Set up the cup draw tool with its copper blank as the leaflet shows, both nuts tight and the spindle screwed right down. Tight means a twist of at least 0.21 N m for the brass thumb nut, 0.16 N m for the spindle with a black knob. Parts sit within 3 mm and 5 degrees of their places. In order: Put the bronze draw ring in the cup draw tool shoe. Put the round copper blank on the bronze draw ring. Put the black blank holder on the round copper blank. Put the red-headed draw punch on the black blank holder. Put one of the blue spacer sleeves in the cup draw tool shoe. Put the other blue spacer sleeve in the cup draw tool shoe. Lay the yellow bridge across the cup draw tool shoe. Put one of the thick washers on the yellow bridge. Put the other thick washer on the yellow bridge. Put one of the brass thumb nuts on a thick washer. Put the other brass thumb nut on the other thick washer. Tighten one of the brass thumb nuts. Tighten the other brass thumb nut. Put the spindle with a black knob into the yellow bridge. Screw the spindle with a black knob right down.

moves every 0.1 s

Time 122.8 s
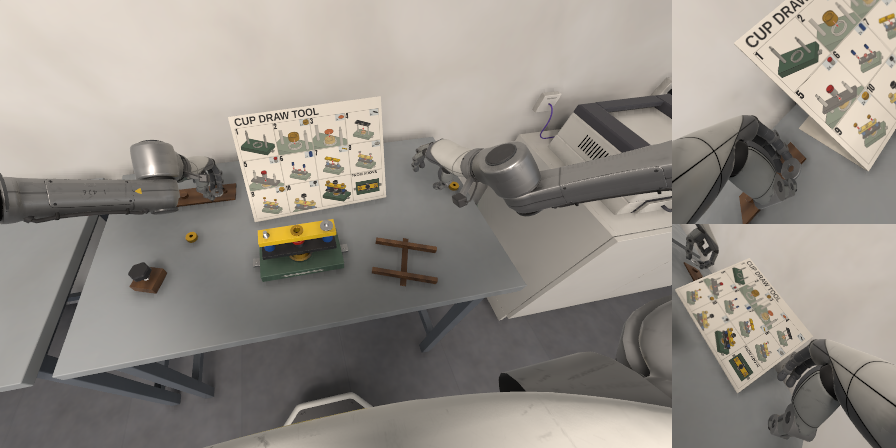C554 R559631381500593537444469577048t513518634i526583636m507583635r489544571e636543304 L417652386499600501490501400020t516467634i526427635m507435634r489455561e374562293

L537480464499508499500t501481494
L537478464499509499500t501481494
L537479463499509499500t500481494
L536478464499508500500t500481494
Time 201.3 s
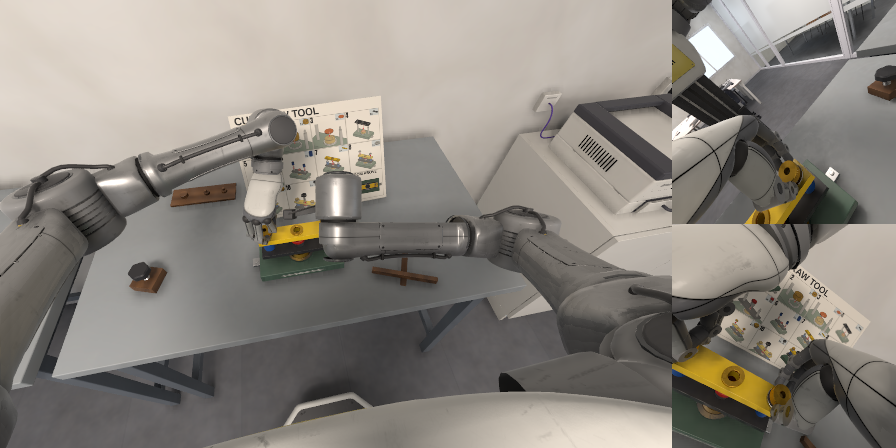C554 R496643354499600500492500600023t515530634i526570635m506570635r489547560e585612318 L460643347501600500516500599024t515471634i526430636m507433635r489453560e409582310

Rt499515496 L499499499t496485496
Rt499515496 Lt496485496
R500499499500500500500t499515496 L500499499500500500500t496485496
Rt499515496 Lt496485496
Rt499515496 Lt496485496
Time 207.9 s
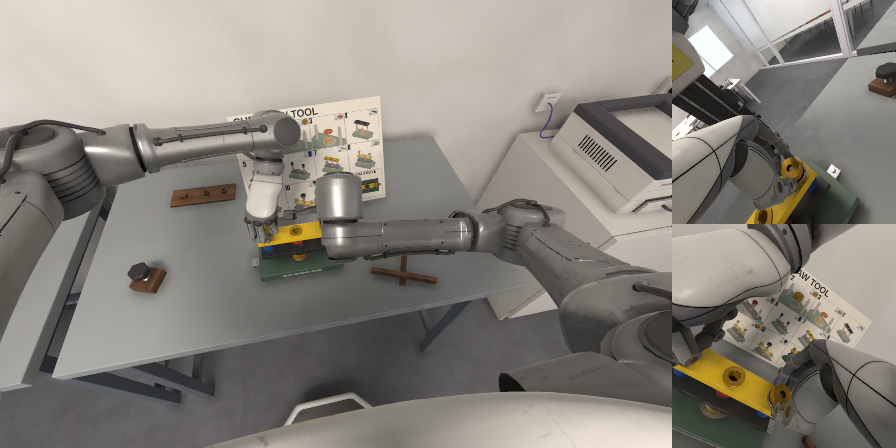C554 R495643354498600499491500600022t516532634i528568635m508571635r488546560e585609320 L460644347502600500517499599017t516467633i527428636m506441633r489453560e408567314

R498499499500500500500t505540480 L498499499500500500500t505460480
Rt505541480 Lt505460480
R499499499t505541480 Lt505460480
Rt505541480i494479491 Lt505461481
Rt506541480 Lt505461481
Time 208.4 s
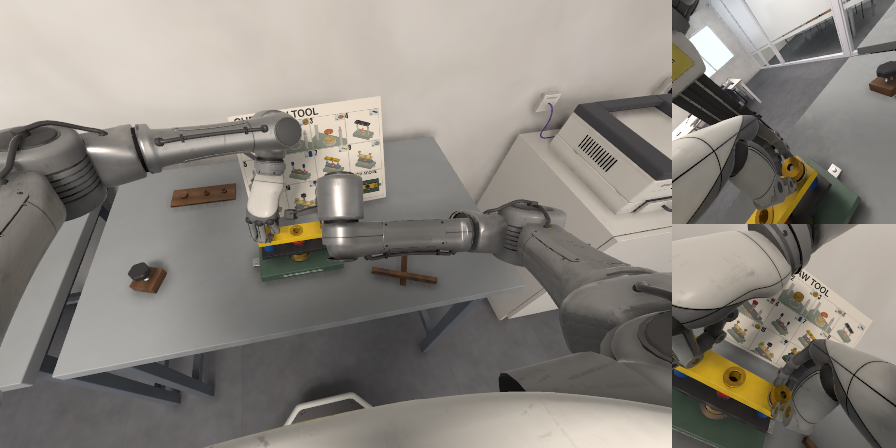C554 R495643354497600499491500600022t515532634i528568635m508571635r488546560e586609320 L461644347502600500517499599016t516466633i527428636m507441633r489453560e409568314

R499499499500500500500t506541480 L499499499500500500500t505461481
Rt506541480 Lt505461481m499512493
Rt506541480 Lt505461481
Rt506541480 Lt505461481
Rt506541480 L499499499500500500500t505461481
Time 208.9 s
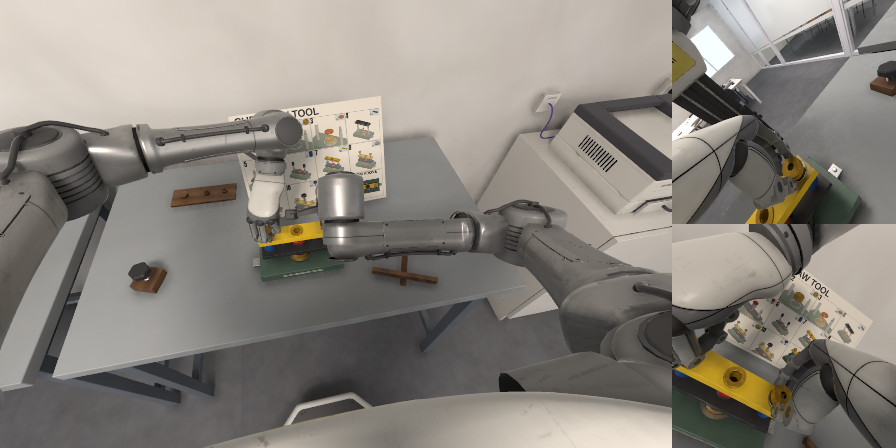C554 R496643354497600499490501600022t515532634i526568635m508571635r488546560e587609319 L462644347502600500516500599015t516466633i527428636m507441632r489453560e409568315

Rt506541480 Lt505461481
Rt506541480 Lt505461481
Rt506541480 Lt505462481
R500499499500500500500t504532487i497483494m498483493 L498499499t503471488i496521493m499508495
R502499500501497499500t501511497i499494498m499494498 L493498499501497501500t501489497i498507498m500502499
R503499501501492497500t500499500i500501500m501500500 L487498499501491502500t500501500i500499500m500498501
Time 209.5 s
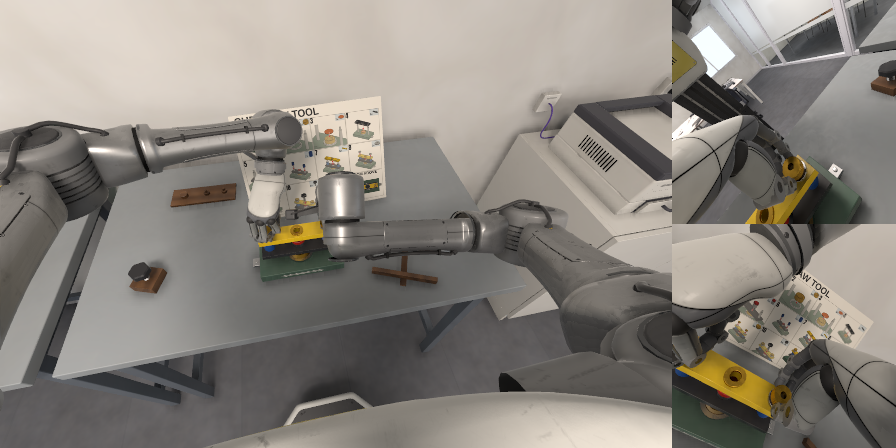C554 R496643354498600500488500599023t515531634i527569635m507571635r488546560e587609319 L462644347502600500515500599015t516466633i528428636m507443631r489453560e409568314

R503499501501475497500m501501500 L486498500500474503500
R502499501500457499500i499500500 L487498500499456502500i500499500m501497501e473502488
R500499499500447500500t500500499i499499500m500502500 L488499500500446501500t500499499i500499500m501497500e463502482
R498499498500445500500t500498500i499500499m500504500 L488500498500445501500t500500499i500497500m501498500e458502477
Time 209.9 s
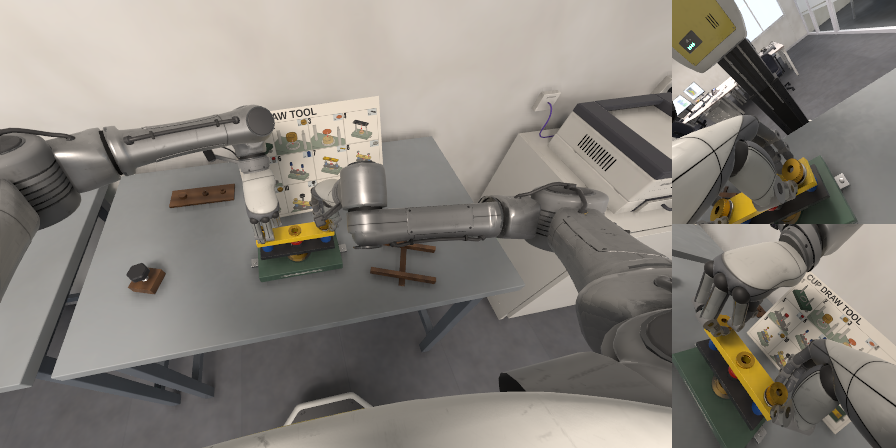C554 R496644354501600500440500580027t515529633i527573636m508572635r488546560e598597321 L459643347500600501462499593023t515470634i527426636m507436633r489453560e397568309

R498499497499444501500t499494500i499503499m500506500r500499503 L490500497500445500500t499503500i499495500m501493500r500501503e457501474
R499498497499445501500i499503499m499504500r501498506 L492501497499445500500t499505500i499495499m501489500r500501506e458500471
R500497499499449501500t500497501i499503500m499501501r501497507 L494500498500448500500t499506500i499498499m500490500r500501506e462497472
R501497501499453501500i500501500r500499506e483446524 L497500498500452499500t500503501i499501500m500493501r500501505e467494474
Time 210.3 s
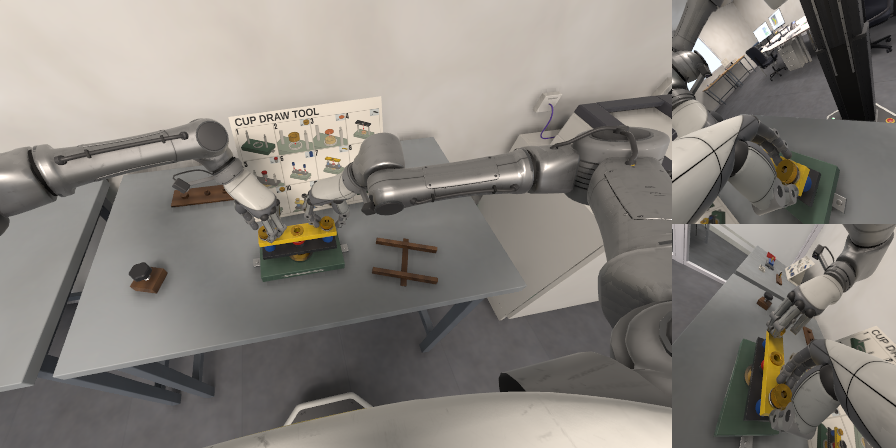C554 R497644354502600501401502514037t514524634i525577635m507577635r489544566e604574329 L458644347499600500408499539038t514476633i526421635m508423634r489455566e382567299

R502497502498455501500m500499500r500500505 L499499498501454499500t500500501i499502500m500496501r500502504
R501497500498455501500t500501500 L500499498501454499500m500501501r500502504
R499497498499454501500 L501500497501454499500m499503500e478513473
R499497498499452500500i500499501 L501500497500454499500m499504500e483546466
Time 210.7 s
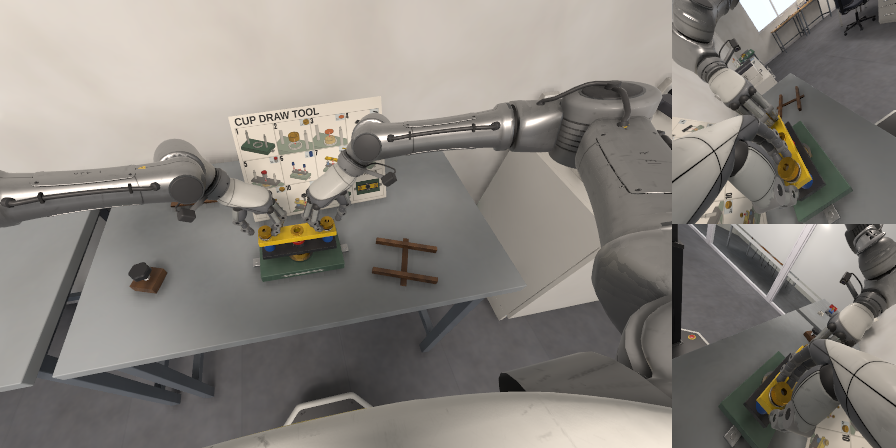C554 R497644355500600501409501459036t514524634i526577635m507577635r489544571e594565336 L458643347498600500402498482039t514476634i526422636m507420635r489457571e371566288

R498498498498454500500 L501499497501455499500
R498498498498469500500 L500499499502468499500m500501500
hold
R502499499500497499500
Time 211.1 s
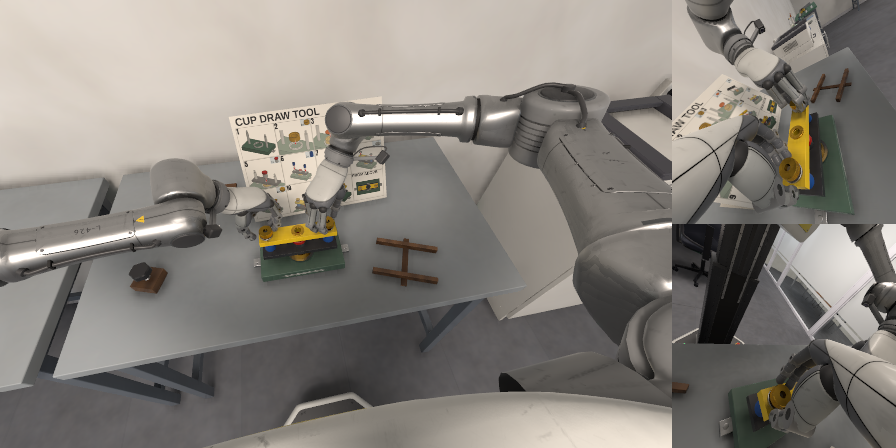C554 R497644354499600500442499418036t514525634i526576636m507577635r489544571e584568339 L459644347500600499424500435037t514476634i526423636m507423635r489457571e369581279

hold
hold
hold
hold
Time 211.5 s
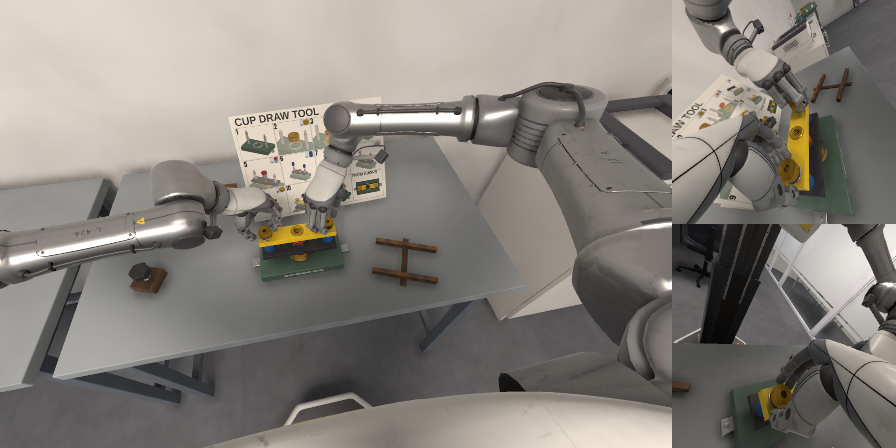C554 R497644354500600500443500418036t514525634i526576636m507577635r489544571e582568340 L458644347500600500424500436037t514476634i525423636m507423635r489457571e368581279

hold
R500499499
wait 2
Rt500502500i500497500m500499500 Lt500498500i500502500m500501500
Rt501505500i500493499m500495500 Lt501495500i500505500m500505500
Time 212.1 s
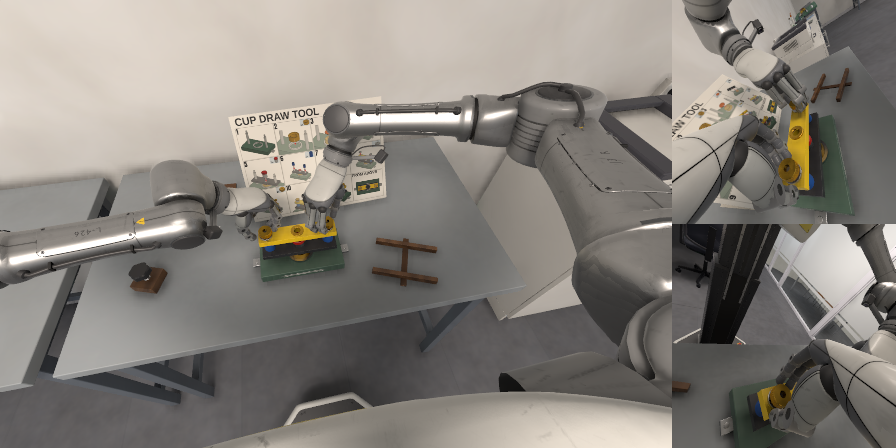C554 R497644354500600500443500418033t514526634i526574636m507576635r489544571e582568340 L458644347500600500424500436035t514475634i526424636m507424635r489457571e369581279

Rt501505500 Lt501495500i500505500
Rt501505500i500499500m500495500 Lt501495500i500500499m500505500
Rt501504500m500501500 Lt501495500m500502500
Rt501514496i499492498m499493497r500500499 Lm500500499
Rt503530489i498483495m499484494r500500497 Lt500501500i500499501m500501500
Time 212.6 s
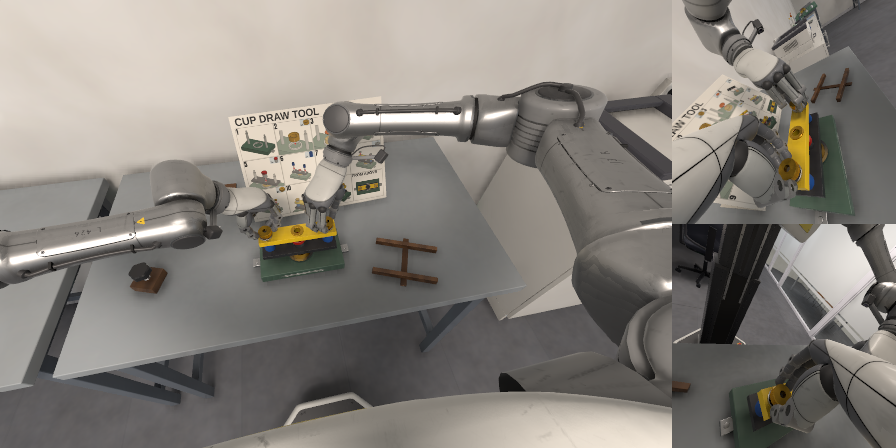C554 R497644354500600500443500418026t515531634i526572636m507573635r489544571e582568340 L458644347500600500424500436027t515468635i526424635m507428635r489457571e369581279

Rt505542479i496476491m499477490 Lt501486496i499507499m500509497r500499499
R500499498t505541480r500500497 Lt503469488i498516496m499517494r500500497
Rt505542480i496475491m499478490r500500497 Lt505457478i497522492m499522489r500500497
R500499498500502500500t505541480r500500497 L501498498500502500500t505461481i498520494m499519491r500500497
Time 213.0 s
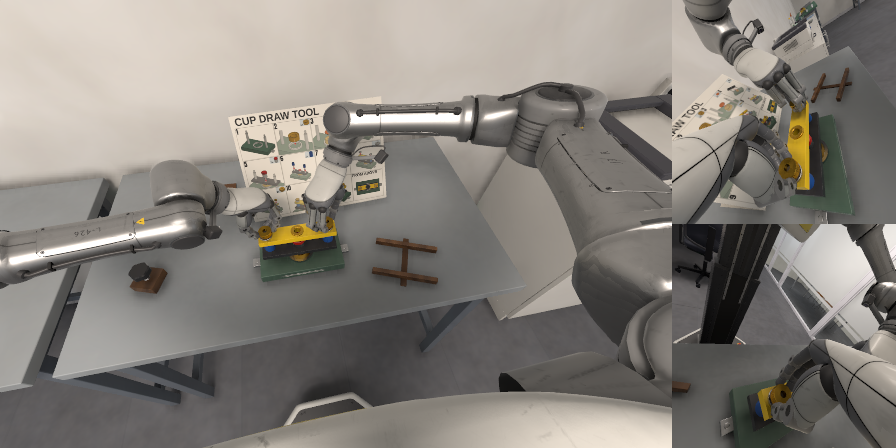C554 R497644354500600500443500418023t516532634i525571635m507571635r489544566e582568339 L458644347500600500424500436021t516466634i525426635m506432634r489457569e369581279

R500499499500518500500t505542479r500501497 L501498498500518500500t505460480i498521493m500519491r500500497
R500499499501536500500t505542479i497476491r500501497 L501499498500536500500t505459479i497523492r500500497e505464523
R501499499501546500500t505542479m500480491r500501497 L501499498500545500500t505460479r500500497
R502500500501548500500t505542479r500501497e533488489 L501499497499547500500t504460480r500499497
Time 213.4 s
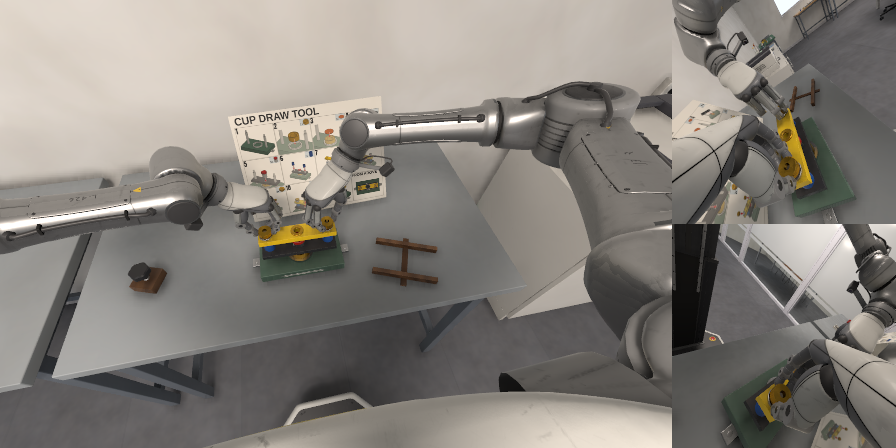C554 R496643354501600500414501449022t516533634i527570636m507571635r489545562e592566336 L458644347499600501404500472020t516464633i525425635m506431634r489457565e370570286

R501500499501547501500t504541480e529495488 L501498497499547500500t504461480m500520491r500499497
R501500499501545501500t504541480r500501499e527516484 L500498496499547500500t504461480i497525492r500499497
R500499498501546501500t504541480 L500498495499547500500t504461480r500499498
R500499498501548501500t504541480 L499498494499549501500t504461480i498525492r500499499
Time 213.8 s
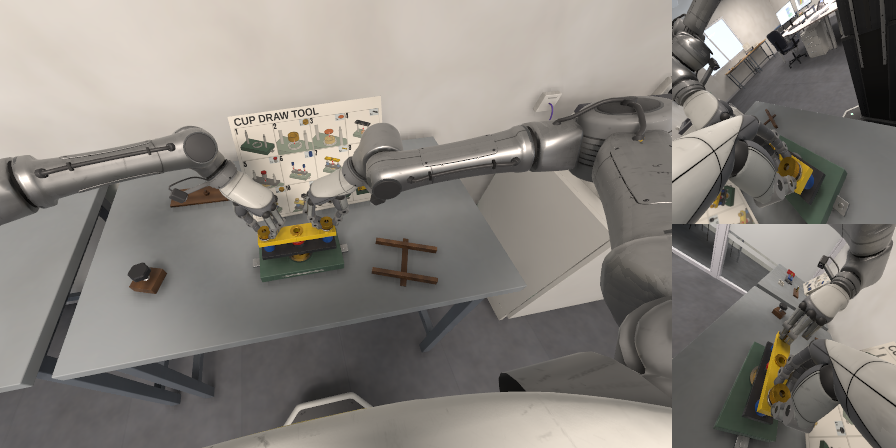C554 R496643354501600499401501512022t516533634i528570636m508571635r489546560e603570330 L458644348501600501407500537021t516464633i524424635m505432635r489455561e380569296

R500500499501550501500t504541479 L498498494499551501500t504461480r500498499
R500499499501551500500t504542479 L497498493499551501500t504461480
R499499499502551499500t504542480 L496498493499551502500t503460480
R499499500502551499500t504541480 L494499493499551502500t505459479i498524493e541495524
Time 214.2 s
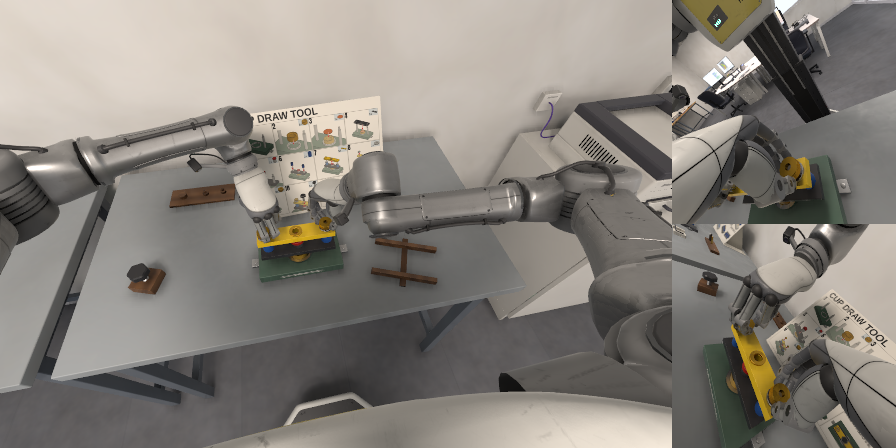C554 R496643353499600499432500574022t516532634i528570636m508570635r489546560e601592322 L459644347502600501453500588018t516465633i525425635m505437634r489453560e395571306

R499499500501551498500t505542479i494476490 L492498493499551502500t505460479
R499499500501550498500t505542479 L490498493500551502500t505460479e532489517
R496499498501538498500t505542479i494474490m498488495 L488498495500538502500t505460479m500508494e524485513
R493498497501519498500t505542479i496477491m499490495 L487497496500519502500t505461479m500505496e512488507
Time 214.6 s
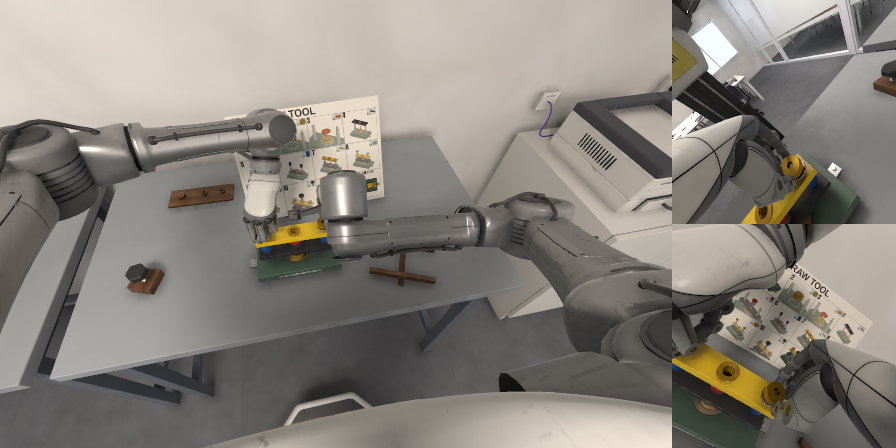C554 R496643354498600499492500600013t516534633i526571636m506556629r489546560e585606320 L459644347502600500517500599010t516463633i524426636m505448628r489453560e406566314

Rt505541480i496476491m500497499 Lt505461479m500501499
Rt505540480i496474490m500499500 Lt505460479i499522492
R496499499t505540480i495476491m500498499 L496500499500500500500t505460479 B500500500
R496499499500500500500t505540480 Lt505461479
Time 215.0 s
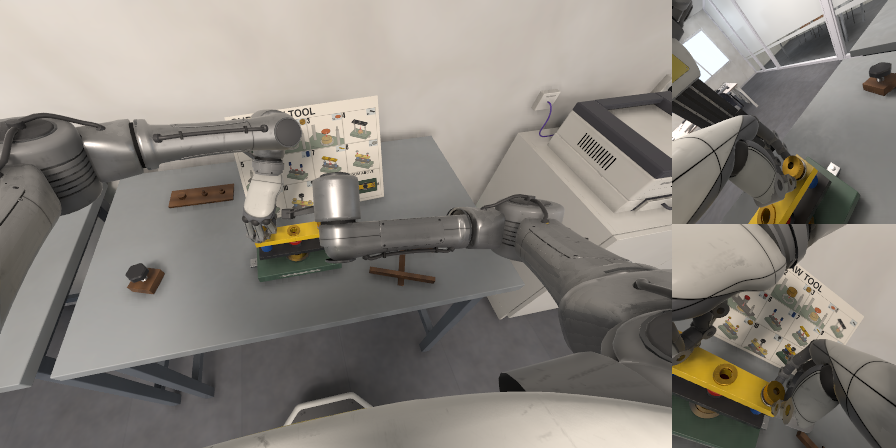C554 R496643354500600500496500600011t516535633i527572636m506553628r489546560e583607321 L460643347502600500521500598008t517462633i524426635m505450626r489453560e407565315

Rt505539480i495475491 Lt505463480
Rt505539480i496474490m500499499 Lt504463480
Rt505539480 Lt504464480
R498499499t505539480 L498499498500500500500t504464480
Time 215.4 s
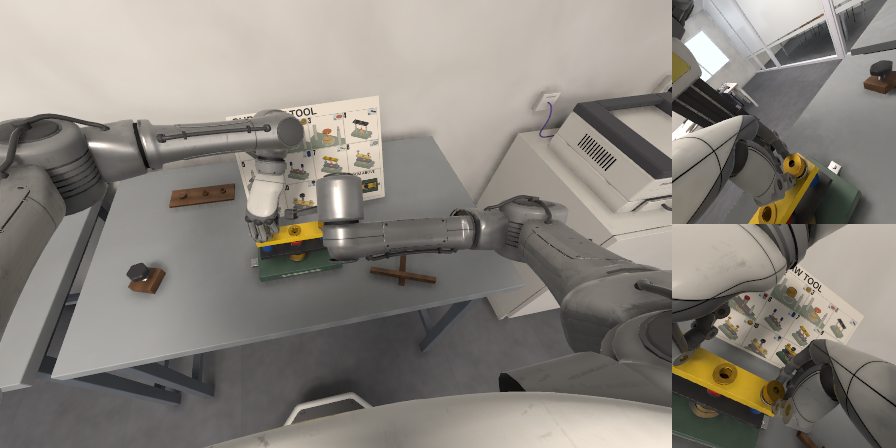C554 R497643354499600500496500600011t516535633i526572636m506552627r489546560e585607321 L461644347503600500521500598008t517461632i524425635m505450627r489453560e409566315

Rt505538480 Lt504464480
Rt504537481 Lt505462480i498527491m500504499
Rt504536481 Lt505463481
R499499499500500500500t504536481 L498499498500500500500t505463481
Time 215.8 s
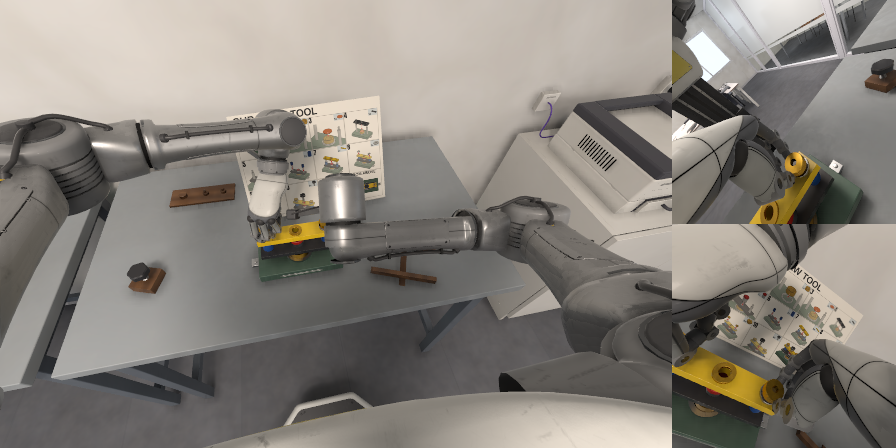C554 R498644354499600500496500600008t517537632i525572636m506552627r489546560e586607320 L462643347503600500521500598004t517458632i527426635m506451627r489453560e410566315

Rt503536482 Lt505462480i495528490m500504499
R497499499t504537481i496470489m499496499 Lt504467481i495525491
Rt503535483 Lt503472483i497522492m500505498
Rt503534483i498469489 L493499503t504483489
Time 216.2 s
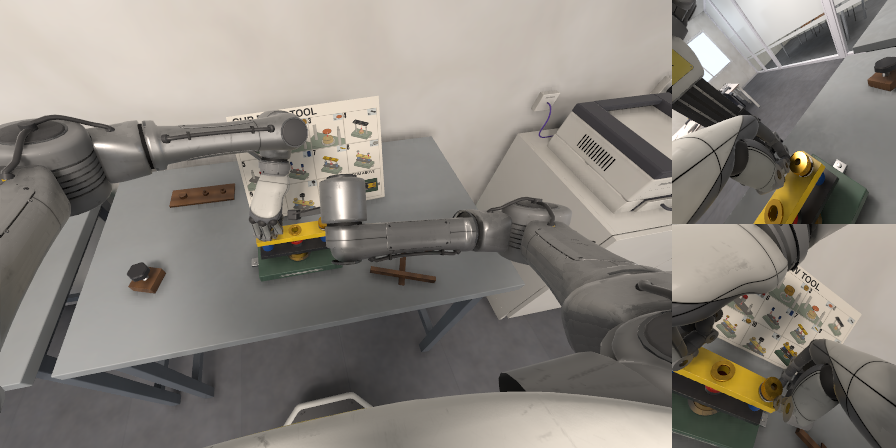C554 R499644354499600501497499600000t517542631i520568635m505550627r489546560e587608321 L463644347504600499521500598000t521439625i525434634m505455626r489453560e410566316

Rt505536481i501473490m500497500 Lt504483488m500503499
Rt503530482i501479491m500496499 Li497521492
Rt503530483m500496499
Rt506528484m500496499 Lt504485488m500501500
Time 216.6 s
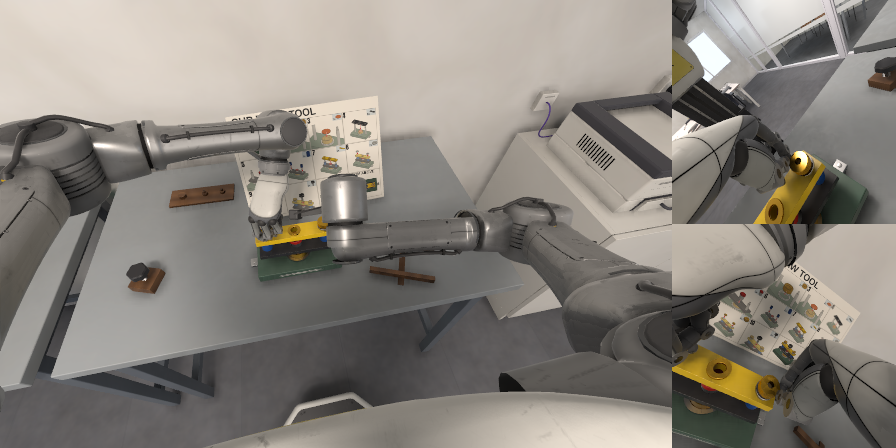C554 R499644354499600500497500600000t519550630i520560634m505548627r489546560e586608320 L463643347503600499521500598000t521437625i526433635m505457625r489453560e409566316

Rt504520489i502486494m501501501r500500501 Lt502494494i497516495m500495503r500501502
Rt500497499i504500499m501515505r500499505 Lt497517504i499502500m501482507r500503506
Rt496476504i505515502m501526508r500498508 Lt493537508i500490502m501472509r500502507
Rt495473504i504519502m501523507r500499506 Lt493540509i501487502m501475506r500501506
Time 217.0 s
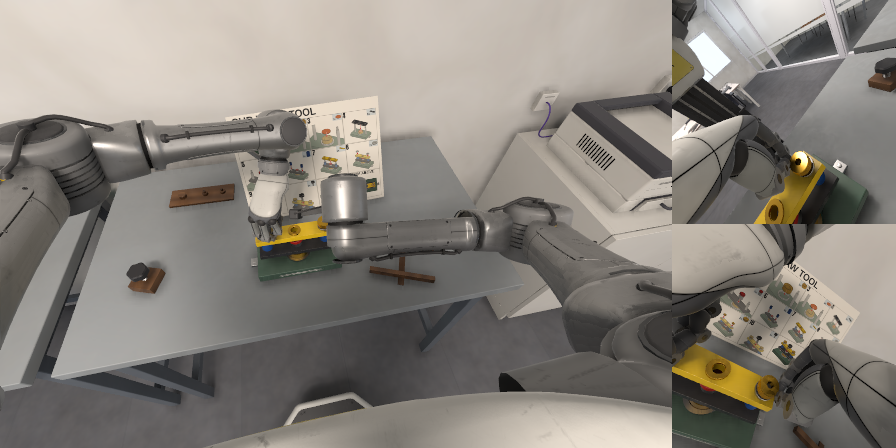C554 R499644355499600501497499600000t518547630i522562634m506555630r489545564e586607321 L463643347503600499521500598000t521441624i525433636m506445631r489456564e409566316

Rt496474503i503516501m501516503r500499505 Lt492542509i501488501m501484503r500501506
Rt498490501i502507500r500499504 Lt494532505i500496500
Rt500499500i501500500m500503500 Lt499506501i500501499
Rt501504500i500497500 Lt501493500m500499500
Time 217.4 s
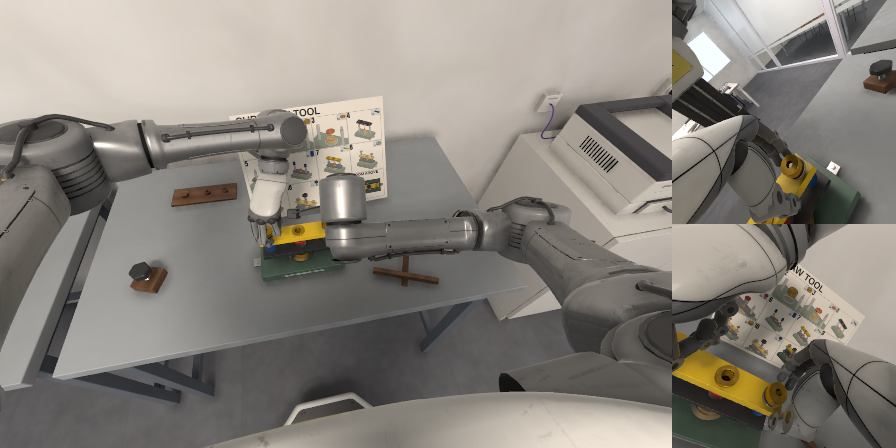C554 R499644354499600500496500600042t514521634i526581636m507577635r489544571e589607319 L463644347503600499521500598048t513487634i526421637m507424636r489457571e413566315

Lt502490500
Li500501500
Rt500501500i500498500
hold
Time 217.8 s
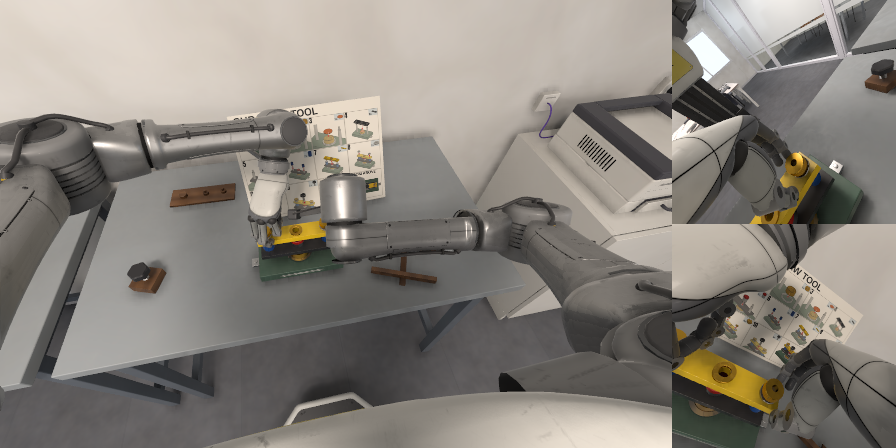C554 R499644354499600500496500600037t514524634i526577636m507577635r489543572e588607320 L463643347503600499521500598038t514477633i526422636m507423635r489457572e411566316

L499500499t500499501i500501499
hold
L500499498501500501500
L499499498501500503500t500499500
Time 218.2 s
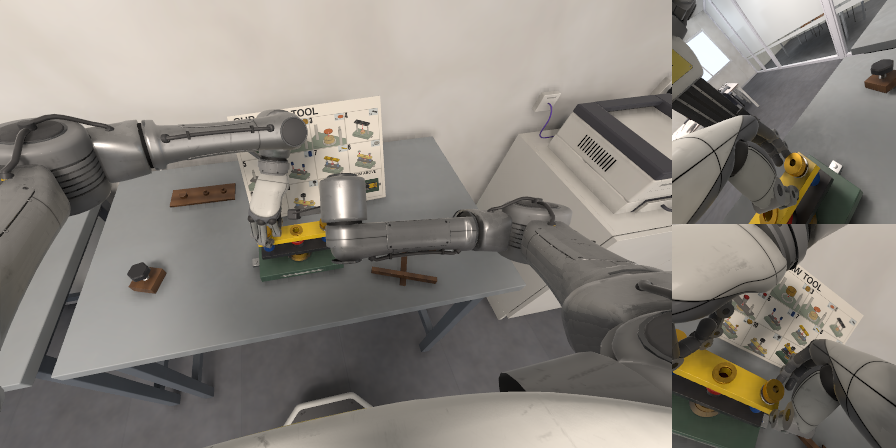C554 R499644354499600500496500600036t514524634i526576636m507577635r489543572e588607320 L463644347503600500521500598037t514476634i526423635m507423635r489457572e411566315

hold
hold
R494499500500488499500 L490499499500478500500
R489498501500475499500 L481498498500455500500i499501500e465503486
